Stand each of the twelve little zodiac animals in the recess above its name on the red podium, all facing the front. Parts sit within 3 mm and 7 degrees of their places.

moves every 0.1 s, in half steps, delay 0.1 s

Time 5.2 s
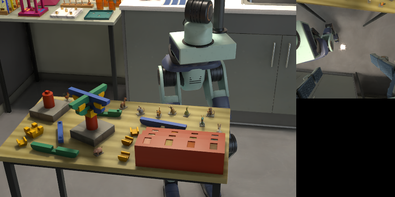C530 R476643735500600500402500482138e563568748

hold
B500498495
B501493482
B503487466
B504481451
B504476440
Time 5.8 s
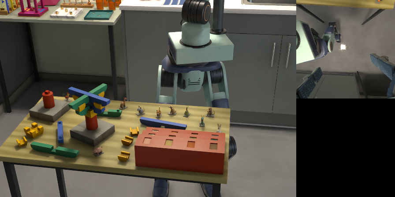C530 R474643739500600500401500489138e562568747

B504473434
B505474434
B504476439
B504479446
B503484460
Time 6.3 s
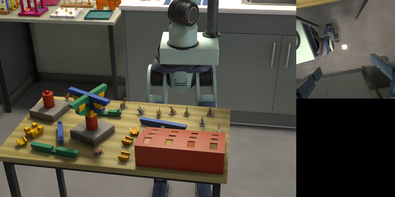C530 R467643753500600500401500512138e555568740

B502491477
hold
hold
hold
hold
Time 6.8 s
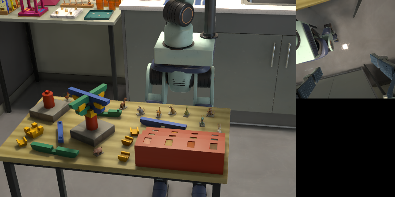C530 R466643757500600500402500518138e552568738

hold
R492510488500506500460
R482520474500514500460
R468532454500522500460e462476449
R458544437500532500460e446470433
R448554423500540500460
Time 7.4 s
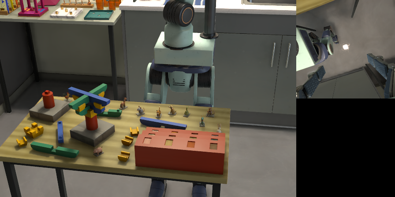C530 R462647751500600500404500528119e548565733

R441558418499542502460
R440560415499542502460
R439560413499544502460
R439558413499544502500
R440558415499544502500
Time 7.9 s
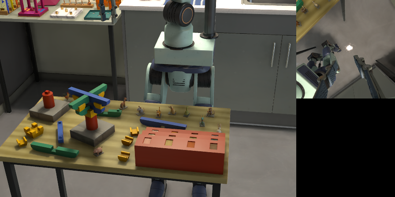C530 R447663729501600500422500562047e527560714

R439560413499544502500
R439558413499544502500
R441558413499544502500
R441558413499544502500
R439560413499544502500
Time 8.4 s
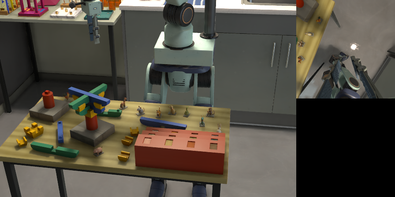C530 R431679706501600501453500589036e505565691

R439560413499542504500
R439562413499542504500
R441562413499542502500
R441562413497542501500
R441562413497542503500
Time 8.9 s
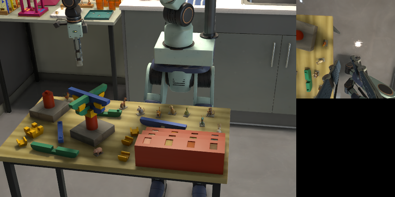C530 R415696683501600501492499600036e488580670

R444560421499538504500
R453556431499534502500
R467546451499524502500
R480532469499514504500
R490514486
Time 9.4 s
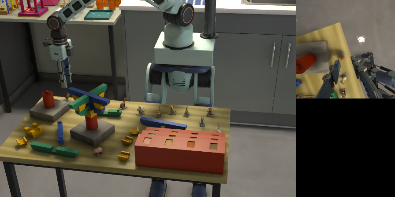C530 R403713665501600501525499597036e477597657

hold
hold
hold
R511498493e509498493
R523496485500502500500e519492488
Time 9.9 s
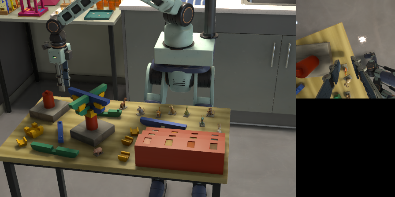C530 R401715663500600500527500596036e476599657

R538496474e529486485
R544500469e534484485
R538508474e525490486
R525512484e512498490
R511510493
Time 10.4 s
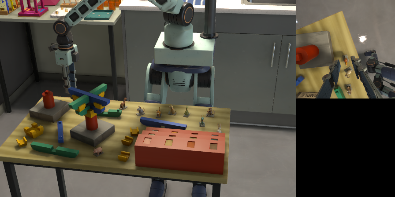C530 R410715657499600500528500596036e484596653

hold
R500500500
hold
R500502500500502500500
R500518500
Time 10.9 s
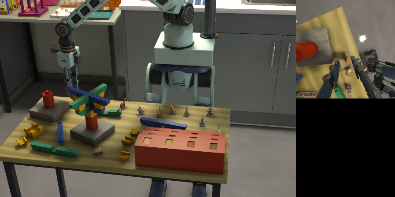C530 R412716656500600500528500596036e484596652

R500536500
R500548500
R498548499498500499464
R500536500
R499520502
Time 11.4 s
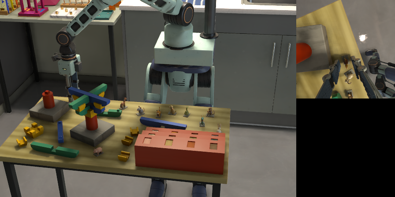C530 R412726656500600500529500596033e480600651

hold
R500502500
hold
hold
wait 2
R500484500
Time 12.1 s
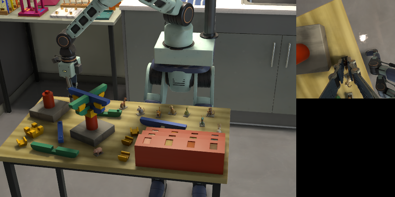C530 R412728656500600500529500596012e479602651

R500464500
R503442499500498500500
R510432495500494500500
R535438481500482500500
R564452466503468499500e564454501
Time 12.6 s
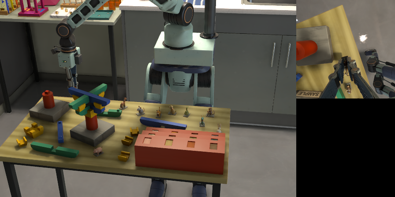C530 R413715655500600499525501597012e484595653

R586462453503458499500e575452500
R596470444501452498500e576452509
R600476439501450498500e572456514
R601478438501450498500e569462515
R600480433501452498500
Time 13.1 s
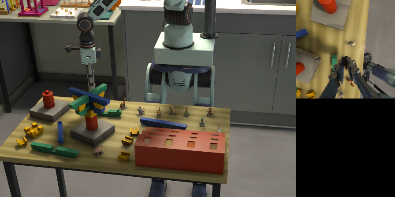C530 R438706641500600500483500599012e503582655

R598484432501454498500
R598486428501456498500
R597486425498456499500
R593486424498458499500
R594488422501460498500
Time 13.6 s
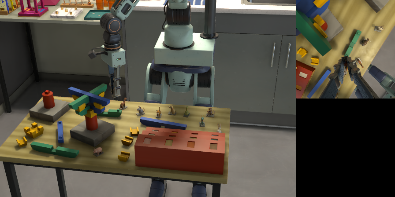C530 R465702622499600500444500583012e519575659

R591490419501462498500
R588490416499464497500
R586490415498466499500
R585492410498468499500e536516473
R584494408500470500500
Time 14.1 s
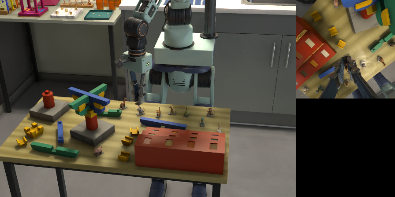C530 R489699600500600500419500559012e529575657

R580496406500472500500
R577496405498472499500
R575496404498476499500
R574498402498478499500
R570502400498480499500
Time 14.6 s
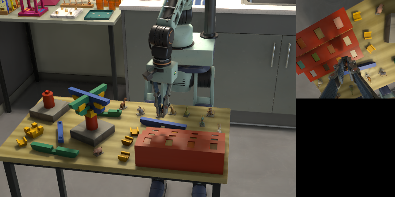C530 R511697574499600501407499536012e537584647

R566504399498482499500
R565506396498484499500
R559510400498486499500
R550516412498488499500
R532522439
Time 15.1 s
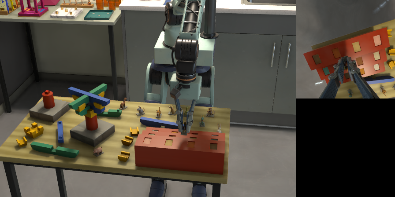C530 R528699547499600501402499521012e541602631

R517524466496496499500
R505514487
hold
hold
hold
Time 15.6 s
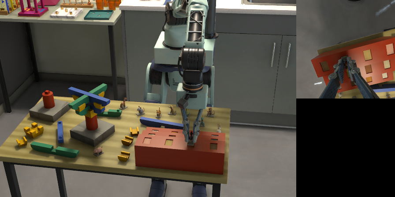C530 R531703541500600500402500519012e541612626

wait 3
R501506503
R500510504
R501510503
R502510501
R500510500
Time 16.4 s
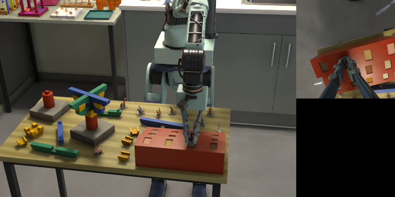C530 R532705541500600500402500519012e541612626

R500510500
R500508500
R500506500500500500524
hold
hold
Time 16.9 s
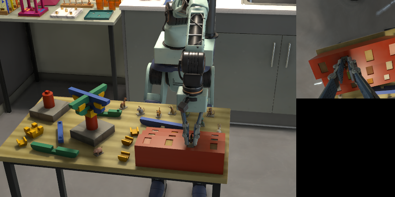C530 R532707541500600500402500519019e541613626

hold
hold
hold
R500482500
R499464502
R500448506500498500500
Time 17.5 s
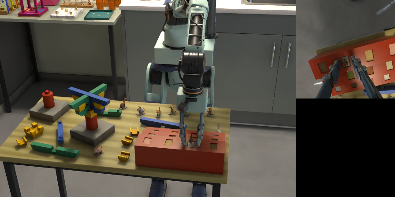C530 R532706541500600500402500519036e541613626

R501446520502492501500
R502462550500474500500e515434540
R506486586500458500500
R511504607502450501500
R514514615502444501500
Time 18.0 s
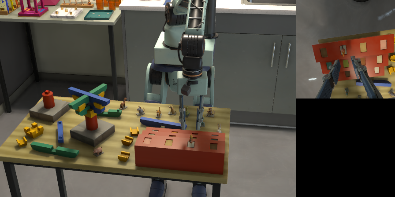C530 R532696552500600499400500501036e543598635

R519520614502442501500
R526522612502442501500
R532524613504442500500
R537526612504442500500
R540528609502442501500
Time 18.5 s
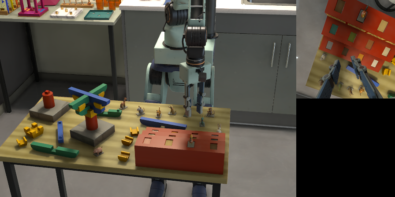C530 R538700582500600499414500449036e543579654

R543530606502442501500
R548532604502442501500
R552534599502444501500
R554536589502448501500
R549536579503456499500e518496513
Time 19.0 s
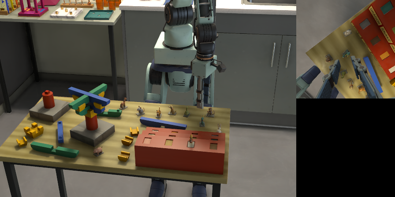C530 R551709610500600499452499412036e542571666

R535532554503470499500
R522526532503482499500
R510514512502492501500
R503504503
hold
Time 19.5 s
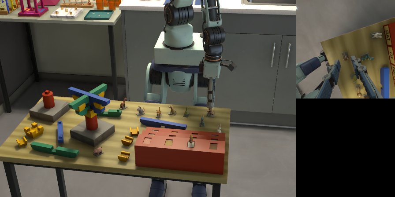C530 R559716623500600500477500403036e546571667

R498500499501500498500
hold
hold
R500518500
R498538499
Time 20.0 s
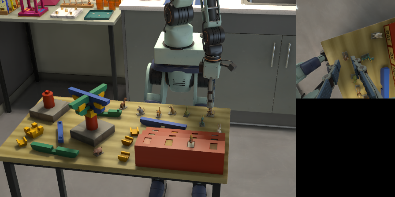C530 R559716623500600500477500403036e546571667

R498550499
R500550500500500500464
R500536500
R500520500
R500506500
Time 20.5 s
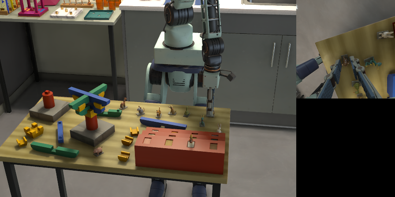C530 R559727623500600501477501403024e549577658

R500506500
hold
hold
R501488498500502500500
R502468490500506500500
R507446464500518500500
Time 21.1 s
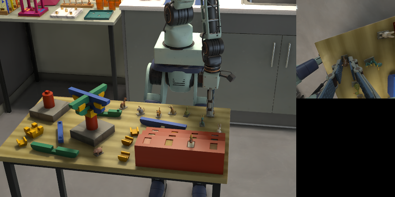C530 R559727623500600500477500403021e548577658

R512438434500534500500
R513442409500546500500
R511446393500554500500
R506452387500558500500
R503458386497558501500
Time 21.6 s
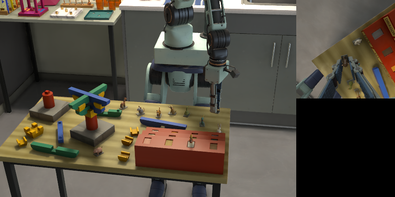C530 R562712604500600501446501416021e549575660

R496464385497558501500
R491468381498560499500e521546450
R484472383498560499500
R480474383498560499500
R474478383497560501500
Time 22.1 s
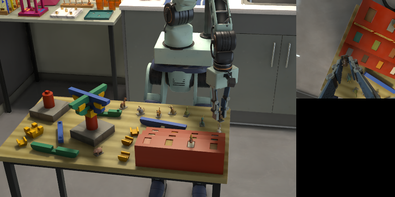C530 R560702573500600501409501458021e554587647

R470486386496560500500
R468494392496556500500
R468502403496550499500
R476516433498534499500
R486524465498518499500
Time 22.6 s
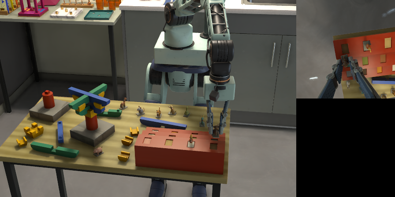C530 R552699544500600501401500510021e551610629

R497516486
hold
hold
hold
R501500498
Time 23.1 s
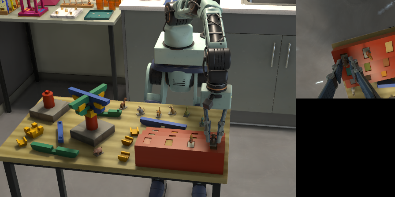C530 R550703539500600500402500518021e549617625

R501502498
R503506499500502500500
R503508497
R503508499
R500510500
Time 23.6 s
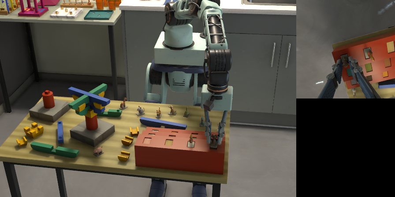C530 R551704539500600500402500519021e549618625

R500510500
R500510500
R500506500
R500502500500500500514
hold
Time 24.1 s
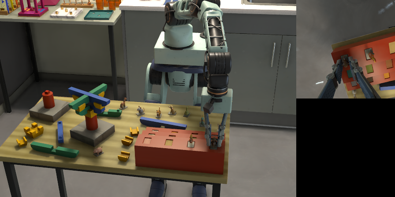C530 R551706539500600500402500519021e549619625

hold
R500500500
hold
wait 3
R500484500
R500466500
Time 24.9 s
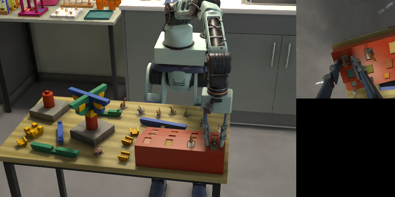C530 R551706539500600501402500519035e549619625

R499448504500498500500
R496442511500494500500
R487454536500484500500
R477476566500470500500
R470496591500458500500e507398567
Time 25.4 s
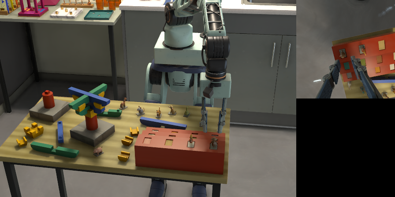C530 R549694544500600500401500510035e549609629

R467506605500452500500
R463514610502452501500
R462518612504450501500
R463522608504452501500
R463524608502450501500
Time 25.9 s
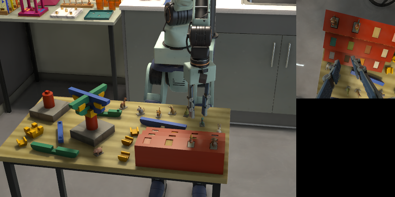C530 R539696572500600499406500466035e546585647

R463526610502450501500
R463528608502452501500
R465530609504452501500
R467530605504452501500
R464534606502452501500
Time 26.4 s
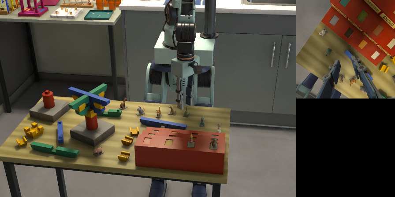C530 R530704601500600499431499428035e538572662

R465536604502452501500
R469536593502458501500
R473536582502462501500
R481532557502474501500
R489526534502484501500
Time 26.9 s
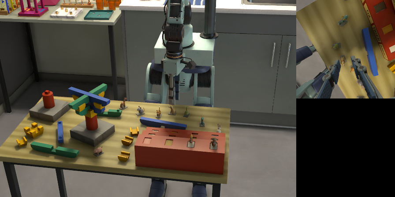C530 R521713626500600499465499406035e530568671

R494516515
hold
hold
hold
R501520498
R501542498
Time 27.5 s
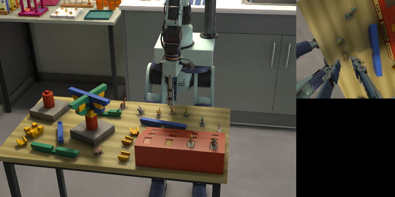C530 R520716629500600500469500405035e529568669

R501552498
R500548500500502500500
R499534502
R500520500
hold
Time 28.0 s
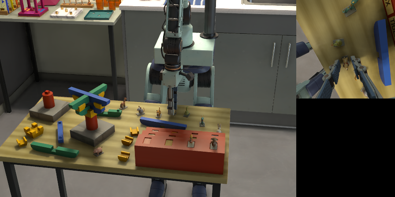C530 R520728629500600500468500405035e527575658

hold
hold
R500500500500500500464
hold
hold
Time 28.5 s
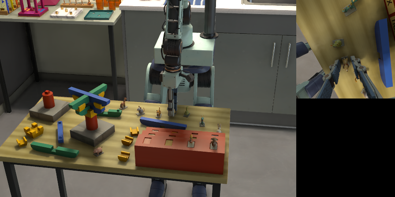C530 R520729629500600500468500405031e526575657

hold
hold
hold
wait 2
R499484497e511490515
R499466491500504500500
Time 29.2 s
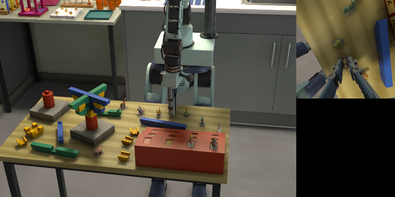C530 R520729629500600500468500405017e526575657

R498450465500518500500
R495446434500532500500
R492448409500544500500
R490452396500552500500
R489456389500554500500
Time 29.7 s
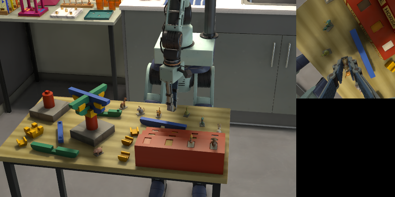C530 R519715613500600500444500417017e531572662

R489460389500554500500
R489464387498556499500
R489468387497556501500
R489472387497554501500
R489472382497556501500e516556440
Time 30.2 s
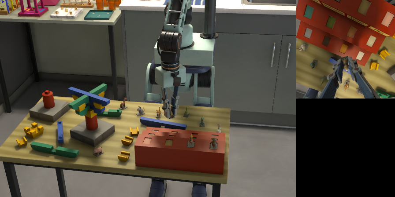C530 R516705582500600501410500457017e536580650

R488476384497556501500e513564437
R491482383497556501500e505574436
R490492391496554500500e494580438
R491500400496548500500e486584441
R494514431496532499500
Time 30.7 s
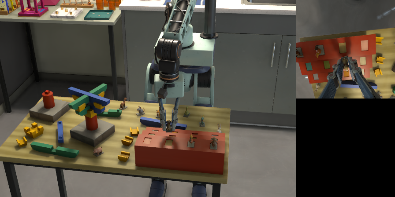C530 R514701552500600501400500507017e538600633

R494524464498516499500
R499516487498506499500
R500504496497502501500
hold
hold
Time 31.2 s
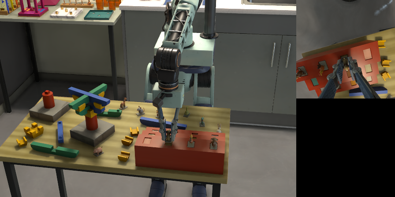C530 R513704545500600500402500519017e535610627

R500506500
R501512498
R503514499
R500512500
R500508500
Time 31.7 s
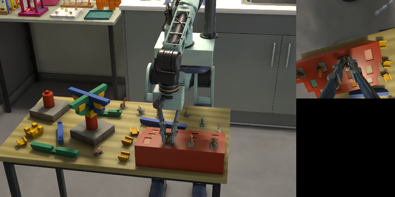C530 R513706545500600500402500519017e535611626

R500506500500500500518
hold
hold
R500500500
hold
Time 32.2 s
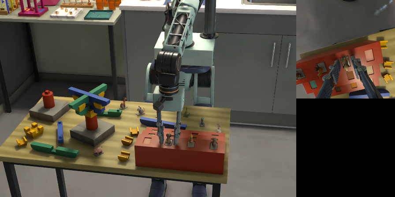C530 R513707545500600500402500519035e535611626

hold
R500484500
R500466500
R497446501
R493438502500502500500
R469450508500508500500
R442470517501516498500
